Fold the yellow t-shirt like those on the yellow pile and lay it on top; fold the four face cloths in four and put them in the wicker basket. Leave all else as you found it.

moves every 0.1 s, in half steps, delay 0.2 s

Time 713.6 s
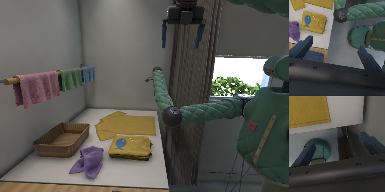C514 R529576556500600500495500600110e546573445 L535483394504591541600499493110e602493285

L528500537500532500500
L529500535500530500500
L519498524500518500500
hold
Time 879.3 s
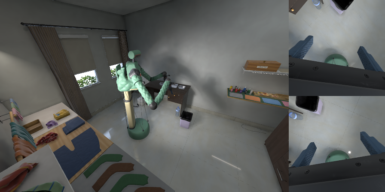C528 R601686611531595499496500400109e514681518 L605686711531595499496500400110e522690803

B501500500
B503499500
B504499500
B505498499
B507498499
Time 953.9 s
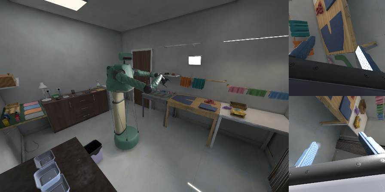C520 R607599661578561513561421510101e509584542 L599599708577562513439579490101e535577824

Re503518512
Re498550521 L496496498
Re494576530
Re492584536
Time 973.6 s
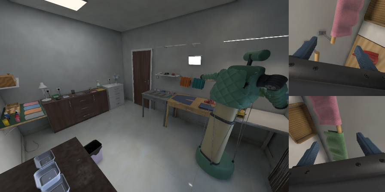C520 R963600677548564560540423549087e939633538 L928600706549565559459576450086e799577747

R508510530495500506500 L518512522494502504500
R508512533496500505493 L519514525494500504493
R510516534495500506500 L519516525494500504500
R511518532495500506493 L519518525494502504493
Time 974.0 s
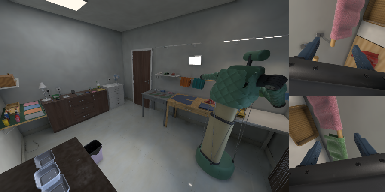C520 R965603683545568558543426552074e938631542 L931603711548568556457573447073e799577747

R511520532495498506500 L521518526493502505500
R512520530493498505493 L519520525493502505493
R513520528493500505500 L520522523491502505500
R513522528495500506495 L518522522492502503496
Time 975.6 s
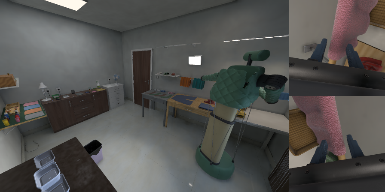C520 R976624705538577551549436560048e934625559 L946624730543577547451564441048e802583745

L498496495
hold
hold
hold
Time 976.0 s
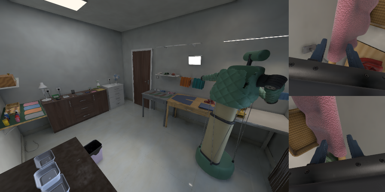C520 R977625705538577551549436559048e934625559 L946625730544577547451564441048e803582745

hold
R499494497
hold
hold
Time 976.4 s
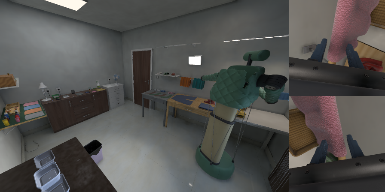C520 R977625705538577551549436559048e934625559 L946625730544577547451564441048e803582745

R499496497
hold
R499496497502500501497 L497496496499500502497
L499498497493500505500
R499496497499500502500 L499496497489498510496
R499496497497500501497 L499496497485500513497
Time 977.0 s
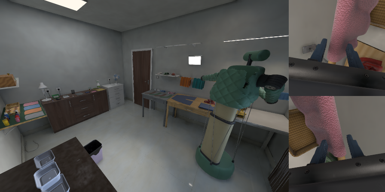C520 R977625705538577552549436559047e934625559 L946625730543578546450563440047e803582745

R499498497497500501500 L500496496482500514500
R497498496497500501497 L499498497481500515497
L497498496484500515500
R499496497499500502497 L497496496486500511497
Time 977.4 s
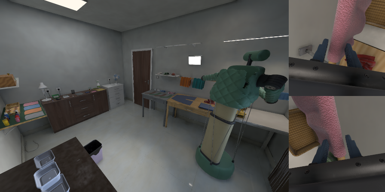C520 R977625705537578551549437560038e934625560 L946625730535586537445551434039e805582745

R499496497499500502500 L497496496489500508500
hold
R496496498
hold
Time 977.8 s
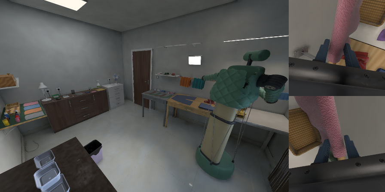C520 R977625706537579550550438561036e934624560 L946625730528591529442540430036e808582745

R497496496500500500497 L500494496500500500497
R499496497500500500496 L500494496500500500508
R499496497 L498496495500500500497
R499496497500500500497 L497496496
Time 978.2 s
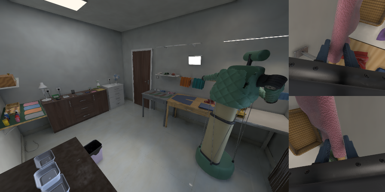C520 R977625706537579550550439561032e934624560 L946625730528592529442540430033e808582745

hold
hold
R499496497500500500497 L497496496500500500497
hold
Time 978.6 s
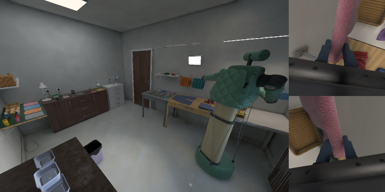C520 R977625706536579549550439561029e934624560 L946625730528591529442540430030e808582745

hold
R499494497
hold
hold
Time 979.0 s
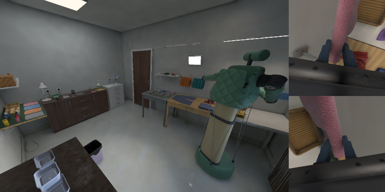C520 R977625706536579549550439561028e934624561 L946625730529591529442540429028e808582745

hold
hold
hold
hold
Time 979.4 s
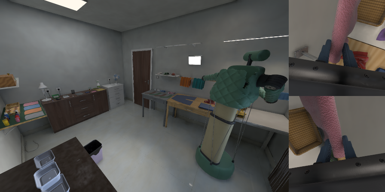C520 R977625706536579549550439561028e934624561 L946625730529591529442540429028e808582745

hold
hold
hold
hold
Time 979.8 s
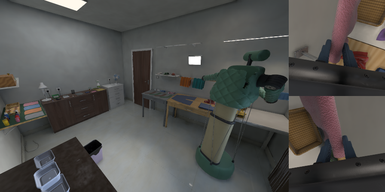C520 R977625706536579549550439561028e934624561 L946625730529591529442540429028e808582745

R497492496 L497494496500500500497
R496490494 L495492496
R495488493 L495490493
R495486493 L495488493
R494484490 L493486492
R494484490503500499500 L493484492
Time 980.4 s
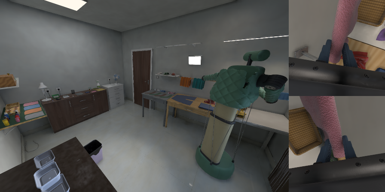C520 R977625705536579549550439561028e934624560 L946625730529592528442540429028e808582745

R495486491 L493484492
R495488493 L495486493
R496490494500500500497 L495490493
L496492494502500501497
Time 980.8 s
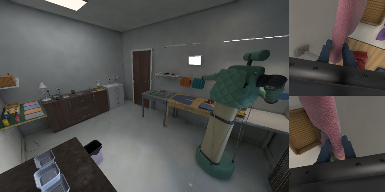C520 R976623704536579550550438561027e935624559 L946623729529591529442541429026e807581745

R499496497
R497494496500500500497 L497494496500500500497
R498494495 L497494496
R498494495501500498497 L496494494500500500497
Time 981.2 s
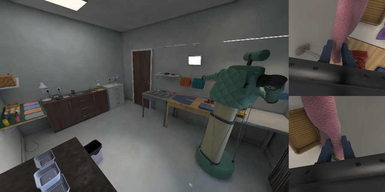C520 R976622704536579550550439561022e935624560 L945622729529591529442541430022e807581745

R498494495 L496494494
R498494495500500500497 L498494495500500500497
R498494495 L497494496
R497494496500500500497 L497494496499500502497
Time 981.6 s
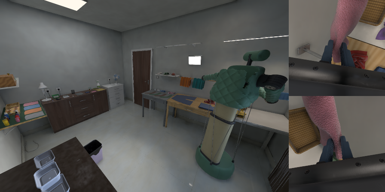C520 R975621703537579550550438561016e935624559 L945621728529591529442541430017e807581745

R497494496 L497492496
R496492494500500500497 L497492496500500500497
hold
R496492494500500500497 L498494495500500500497
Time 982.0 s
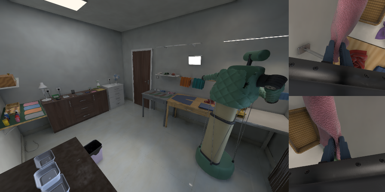C520 R975621703536579549550439561011e935624559 L945620728528591529442540429013e807580746

L498492495
R498494495 L498492495
R498494495 L497492496
R496492494 L497492496
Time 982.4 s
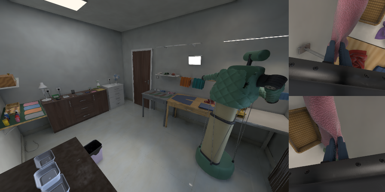C520 R975620703536579549550439561007e935623559 L945620728528591529442540429012e808580746

hold
hold
hold
L497496496
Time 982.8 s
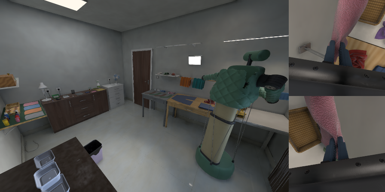C520 R975620702536579549550439561007e936623559 L944619728528591529442540429012e807580746

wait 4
L498496495500500500494
L498496495500500500494
L499496497500500500494
R497494496 L499494497
R497490496499500502500 L498490495501500498500
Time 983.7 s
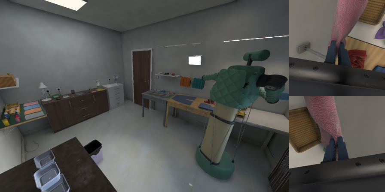C520 R975620702536579549550439561007e936623559 L944619728528591529442540429008e807580746

R496484494496500503500 L495484493
R495478493496500505500 L493478492504500497500
R493474492496500505500 L494474490
R491470491493500505500 L494472488504500497500
